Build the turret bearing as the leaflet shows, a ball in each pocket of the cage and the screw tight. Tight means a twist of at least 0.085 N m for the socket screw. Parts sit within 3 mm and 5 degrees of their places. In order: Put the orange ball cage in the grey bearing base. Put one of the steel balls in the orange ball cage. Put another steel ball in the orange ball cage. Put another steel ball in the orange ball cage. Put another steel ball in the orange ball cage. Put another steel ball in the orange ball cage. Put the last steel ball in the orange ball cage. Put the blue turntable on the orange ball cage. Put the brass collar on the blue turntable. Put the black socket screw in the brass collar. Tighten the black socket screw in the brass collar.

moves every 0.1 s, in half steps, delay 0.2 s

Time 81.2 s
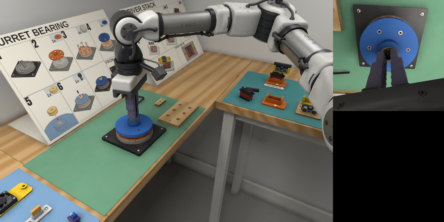C532 R477597396500600500465500406009e565539419

R498500499499618502500
R498500499499618502500e500480494
R498498499500616500500
R498498499500616500500
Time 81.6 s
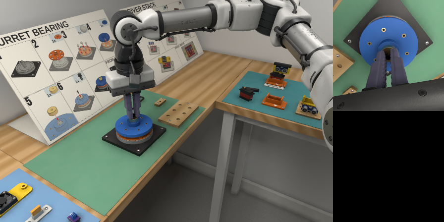C532 R477597396500600500408500461009e565534418

R498498499499618502500
R498498501499618502500
R498498499499610502500
R498498499500572500500
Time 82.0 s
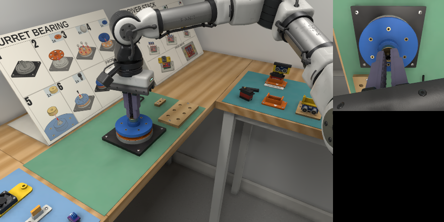C532 R477597396500600500408500540009e565529416

R498498499500530500500
hold
hold
R498498499499500502510
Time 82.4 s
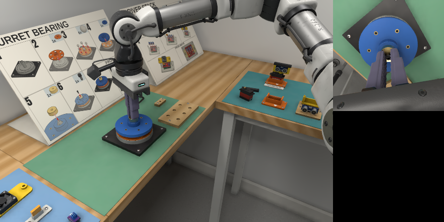C532 R477598396501600500441500581009e565525415

R498498499499500502507
hold
hold
hold
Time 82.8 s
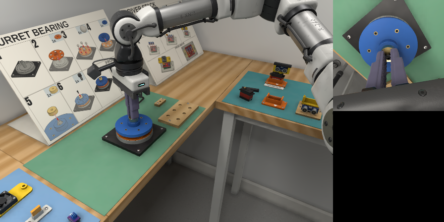C532 R477598396500600500441500581009e565525415

R500500500500498500500
R502500501500492500500
R502500501500454500500e502520507
R500500500500412500500
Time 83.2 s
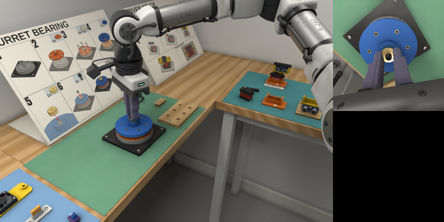C532 R477597396500600500441500580016e565525415

R499502502501388498500
R500500500502384499500
R500500500502382499500
R501500498500382500500
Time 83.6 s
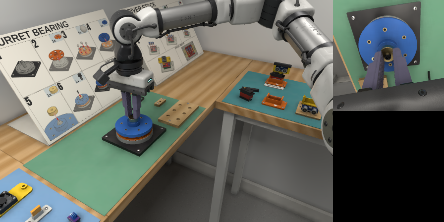C532 R477597396500600500406500534016e565530416

R500500500500382500500
R502502501501384498500
R500500500501384498500
R500500500500382500500e496532507
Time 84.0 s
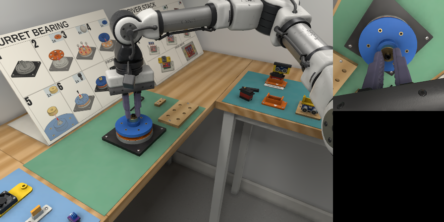C532 R477597396500600500411500454016e565535418

R500500500500382500500
R500500500500382500500
R500502500501384498500
R500500500501384498500
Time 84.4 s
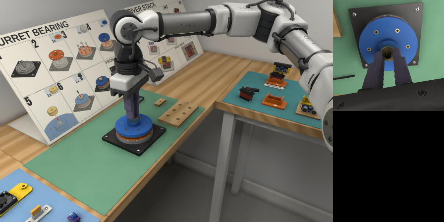C532 R477597396500600500472500404016e565540419

R500500500500382500500
R500500500500382500500
R500500500500382500500
R500500500501382498500
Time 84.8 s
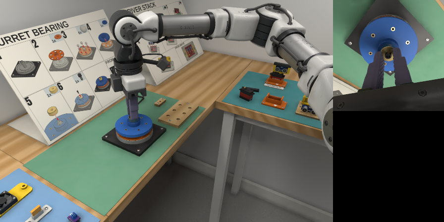C532 R477597396500600500551500414016e564543420

R500500500501384498500
R500500500500384500500
R500500500500382500500e499520502
R502500501500382500500
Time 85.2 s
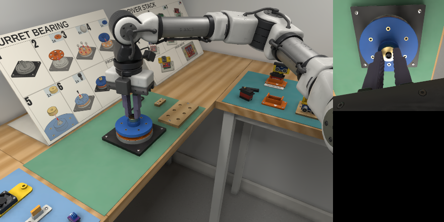C532 R477597396500600500597500477016e564546420

R500500500501382498500
R500500500501384498500
R500500500500384500500
R500500500500382500500
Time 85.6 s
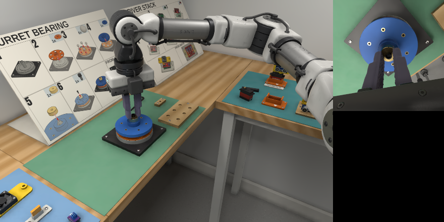C532 R477597396500600500583500556016e564549420

R500500500500382500500
R500500500501390498500
R500500500501428498500
R500500500500470500500
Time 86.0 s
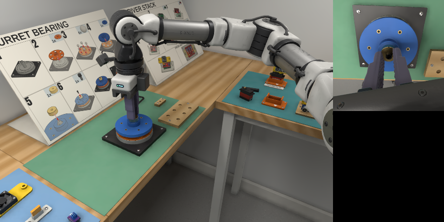C532 R477597396500600500517500599016e564551420

hold
R500500500
hold
R500500500500500500484
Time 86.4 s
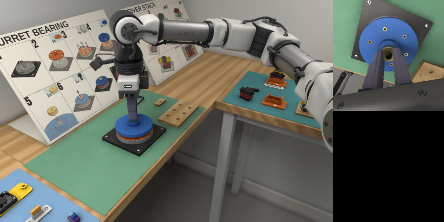C532 R477597396500600500495500600016e563552420

hold
hold
hold
hold
hold
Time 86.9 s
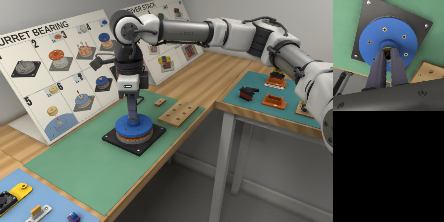C532 R477597396500600500495500600009e563552420

R501500498500524500500
R500500500500568500500e500498500
R500500500500602500500
R501500498500616500500
R501500498500618500500
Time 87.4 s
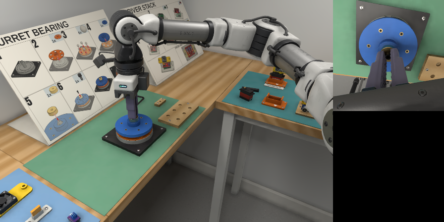C532 R477597396500600500514500599009e564551420

R501500498499618502500
R501500498499616502500
R499500498499616502500e498496499
R498500499500618500500
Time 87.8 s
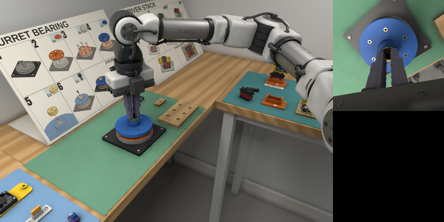C532 R477597396500600500587500549009e564549420

R498500499498618501500
R498500499499618502500
R498500499499616502500
R498500499499616502500
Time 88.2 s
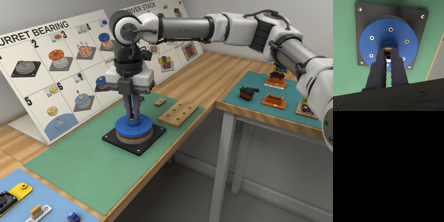C532 R477597396500600500596500471009e564547420

R498500499499618502500
R498500499499618502500
R498500499500618500500
R498500499500618500500
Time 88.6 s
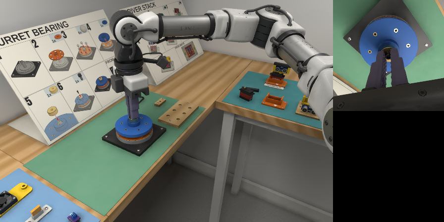C532 R477597396500600500544500410009e564544420

R498500499501618502500
R498500499501616502500
R498498499499616502500
R498498499499616502500
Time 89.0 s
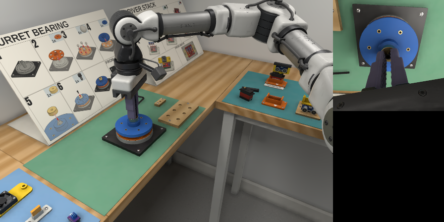C532 R477597396500600500475500403009e565540419

R498498499499618502500e497484495
R498498499499618502500
R498498499499618502500
R498498499499616502500
